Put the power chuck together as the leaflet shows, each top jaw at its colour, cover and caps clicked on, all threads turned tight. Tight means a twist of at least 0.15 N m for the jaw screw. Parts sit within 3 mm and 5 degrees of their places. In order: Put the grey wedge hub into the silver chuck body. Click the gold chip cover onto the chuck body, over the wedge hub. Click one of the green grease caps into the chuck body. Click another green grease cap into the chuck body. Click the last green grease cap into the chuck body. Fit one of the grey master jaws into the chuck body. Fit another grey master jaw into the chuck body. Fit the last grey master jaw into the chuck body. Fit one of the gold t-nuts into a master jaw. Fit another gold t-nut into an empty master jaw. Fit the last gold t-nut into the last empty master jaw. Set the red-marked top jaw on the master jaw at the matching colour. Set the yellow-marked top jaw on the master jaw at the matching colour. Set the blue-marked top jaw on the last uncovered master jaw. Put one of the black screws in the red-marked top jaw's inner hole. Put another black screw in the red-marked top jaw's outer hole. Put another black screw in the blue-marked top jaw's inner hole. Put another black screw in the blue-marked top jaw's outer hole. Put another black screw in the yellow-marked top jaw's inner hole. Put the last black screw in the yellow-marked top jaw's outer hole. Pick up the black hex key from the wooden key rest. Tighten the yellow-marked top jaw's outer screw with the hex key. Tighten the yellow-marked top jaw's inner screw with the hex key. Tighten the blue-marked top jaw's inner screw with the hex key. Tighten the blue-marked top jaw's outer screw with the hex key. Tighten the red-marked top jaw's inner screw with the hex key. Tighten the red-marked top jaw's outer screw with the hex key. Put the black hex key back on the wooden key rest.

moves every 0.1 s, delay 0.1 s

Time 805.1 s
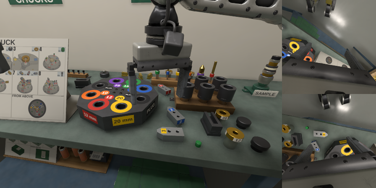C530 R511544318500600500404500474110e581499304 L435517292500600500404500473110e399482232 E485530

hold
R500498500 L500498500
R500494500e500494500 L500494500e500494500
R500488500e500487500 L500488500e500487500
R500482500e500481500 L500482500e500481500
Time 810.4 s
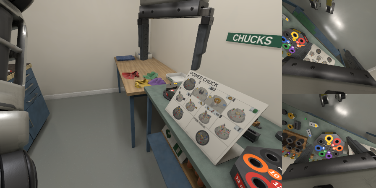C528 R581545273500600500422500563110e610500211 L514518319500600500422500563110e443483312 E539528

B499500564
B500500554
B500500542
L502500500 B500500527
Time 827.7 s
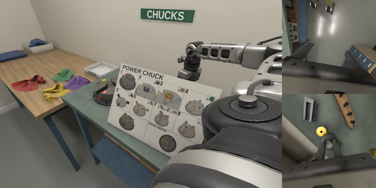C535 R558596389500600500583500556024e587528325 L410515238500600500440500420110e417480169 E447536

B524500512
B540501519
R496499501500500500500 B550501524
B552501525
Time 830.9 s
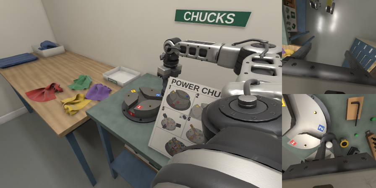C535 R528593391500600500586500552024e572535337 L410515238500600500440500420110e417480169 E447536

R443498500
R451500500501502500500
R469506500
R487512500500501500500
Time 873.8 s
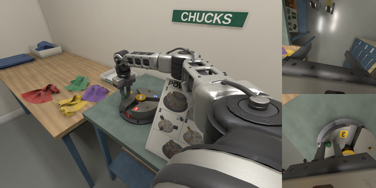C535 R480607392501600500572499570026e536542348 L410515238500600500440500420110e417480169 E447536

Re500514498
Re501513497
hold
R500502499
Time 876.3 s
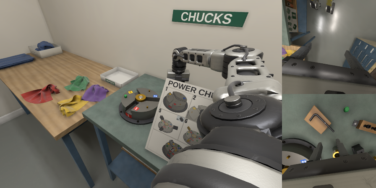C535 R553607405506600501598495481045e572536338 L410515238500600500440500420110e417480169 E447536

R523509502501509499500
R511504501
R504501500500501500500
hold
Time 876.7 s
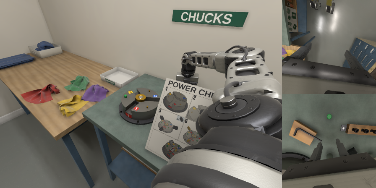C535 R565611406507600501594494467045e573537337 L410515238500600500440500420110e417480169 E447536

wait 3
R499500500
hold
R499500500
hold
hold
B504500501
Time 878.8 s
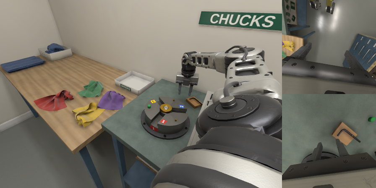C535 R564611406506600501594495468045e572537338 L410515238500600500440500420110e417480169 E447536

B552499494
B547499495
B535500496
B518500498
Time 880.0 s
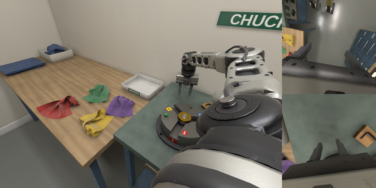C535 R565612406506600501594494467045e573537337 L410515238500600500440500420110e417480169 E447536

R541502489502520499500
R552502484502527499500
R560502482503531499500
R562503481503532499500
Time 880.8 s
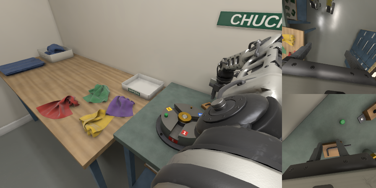C535 R610614392510599501540497409045e582528330 L410515238500600500440500420110e417480169 E447536

R539507485502521499500
R525504491502513499500
R512502496501506499500
hold
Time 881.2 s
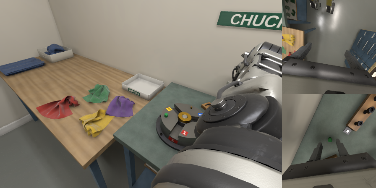C535 R625616386512599502514500401045e581532331 L410515238500600500440500420110e417480169 E447536

R500501500
hold
hold
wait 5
R501500500
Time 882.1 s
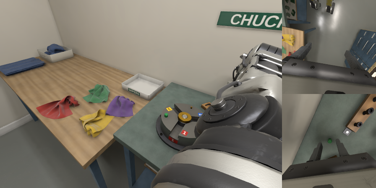C535 R625617386512599502514500401045e581533331 L410515238500600500440500420110e417480169 E447536

hold
hold
hold
R500507499500500500489
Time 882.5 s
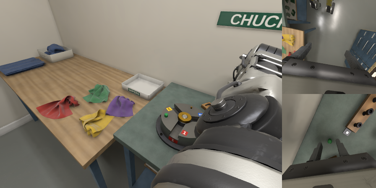C535 R626617386512599502514500401045e581533331 L410515238500600500440500420110e417480169 E447536

R500514498
R501516498
R501513499
R500508500
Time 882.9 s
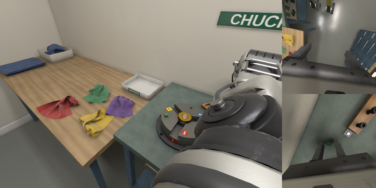C535 R626622385512599502514500401034e579537333 L410515238500600500440500420110e417480169 E447536

hold
hold
R500500500500500500466
hold
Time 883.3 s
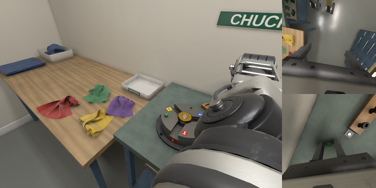C535 R626623386512599502514500401033e578539334 L410515238500600500440500420110e417480169 E447536

hold
hold
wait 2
R499489499
R497480498
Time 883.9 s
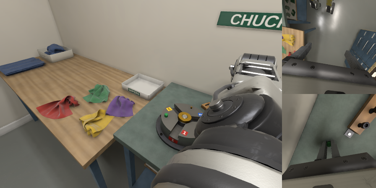C535 R626623385512599501514500401015e578539333 L410515238500600500440500420110e417480169 E447536

R485479497
R472485496500499500500
R464486496500498500500
R454485493500497501500
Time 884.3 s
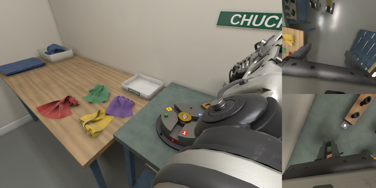C535 R618615384512599502514500401015e584525328 L410515238500600500440500420110e417480169 E447536

R443483490500497501500
R438481487499497500500
R437481485499497500500
R438482484500497501500
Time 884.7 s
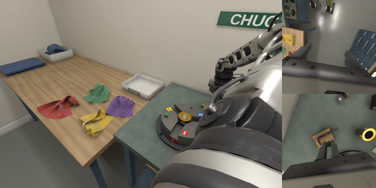C535 R594607380513599503519500402015e584509322 L410515238500600500440500420110e417480169 E447536

R438482483500497501500
R442482482499497501500
R449484483499498501500
R467498488499499501500
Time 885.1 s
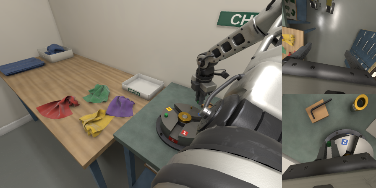C535 R569599372512599504524501403015e579497320 L410516238500600500440500420110e417480169 E447536

R485512494
R496514499
hold
hold
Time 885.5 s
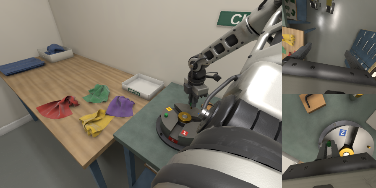C535 R562602370511599503524500403015e576496321 L410515238500600500440500420110e417480169 E447536

hold
hold
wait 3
R501502500
R502504499500500499500
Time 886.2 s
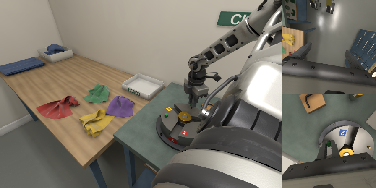C535 R562602370511599503524500403015e577496322 L410515238500600500440500420110e417480169 E447536

R502505499
R500505500
R500505500
R500505500
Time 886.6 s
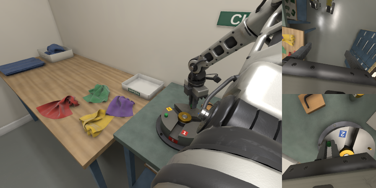C535 R563604370512599503524500403015e576497323 L410515238500600500440500420110e417480169 E447536

R501505500
R501505500
hold
R500500500
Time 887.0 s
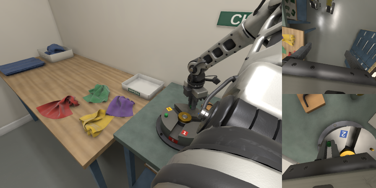C535 R563605370512599503524500403015e576498323 L410516238500600500440500420110e417480169 E447536

R501500500
hold
hold
hold
hold
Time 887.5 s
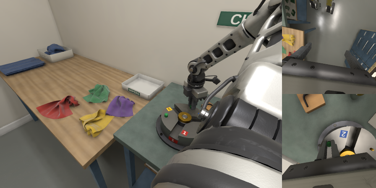C535 R563605370512599503524500403015e576498323 L410516238500600500440500420110e417480169 E447536

R501500499500500500510
R501500499500500500508
R500500500
hold
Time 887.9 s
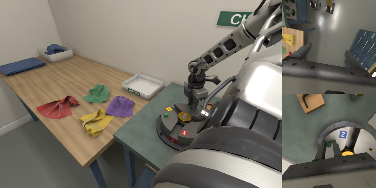C535 R563605370512599503524500403023e576498323 L410515238500600500440500420110e417480169 E447536

hold
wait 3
R500492500
R500486500500500501500
R500488500499500505500
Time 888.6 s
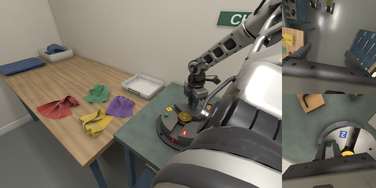C535 R563604370512599503524500403023e576497323 L410515238500600500440500420110e417480169 E447536

R500496500498500508500
R500500501498500508500
R499501500498500506500
hold
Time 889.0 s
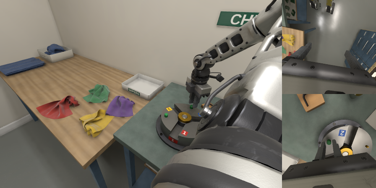C535 R563601370503600501524500403023e580498320 L410515238500600500440500420110e417480169 E447536

hold
R501500500500500500500
R501500500500500500477
R500500500
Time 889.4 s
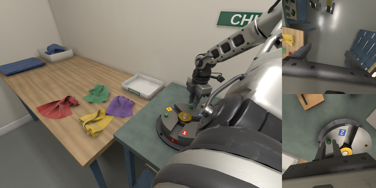C535 R563601370500600500524500403023e581499319 L410515238500600500440500420110e417480169 E447536

hold
hold
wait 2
R500502500
R500505500
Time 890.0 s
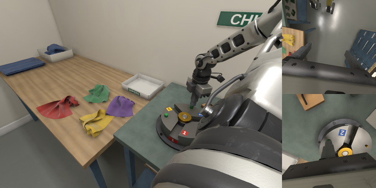C535 R563601370500600500524500403000e581499319 L410515238500600500440500420110e417480169 E447536

R501507500
R500507500
R500509500
R500511500
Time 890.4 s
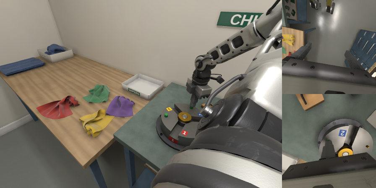C535 R563603370500600500524500403000e581499320 L410516238500600500440500420110e417480170 E447536

R500514500
R500516500
R501517500
R501516500
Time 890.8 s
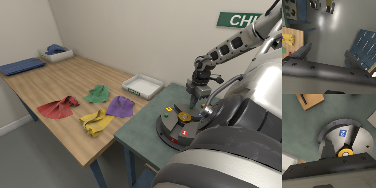C535 R563603371500600501524501403000e581500321 L410516238500600500440500420110e418480170 E447536

hold
hold
R501511500
R501507500
R501502500
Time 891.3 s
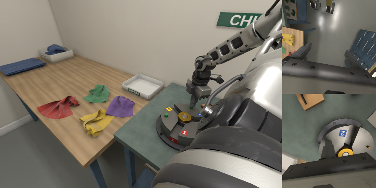C535 R563603371500600501524501403000e581500321 L410516238500600500440500420110e417480170 E447536

R501499500
R500498500
hold
R500499500
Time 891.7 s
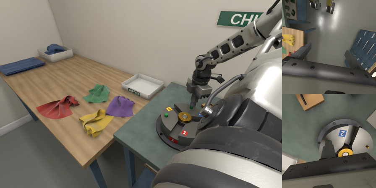C535 R563602370500600500524500403000e580499320 L410515238500600500440500420110e417480169 E447536

hold
R500500500500500500526
hold
hold
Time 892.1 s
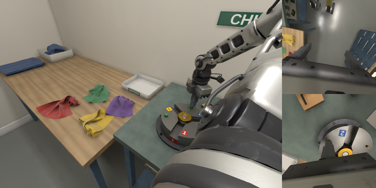C535 R563602370500600500524500403013e580499320 L410515238500600500440500420110e417480169 E447536

hold
R500501500
R500502500501500499500
R500504500501500497500
R500504500501500496500
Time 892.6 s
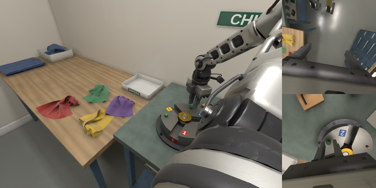C535 R563603370501600500524500403026e580499320 L410515238500600500440500420110e417480169 E447536

R500504500501500495500
R500504500501500496500
R501504500501500496500
R500504500501499496500
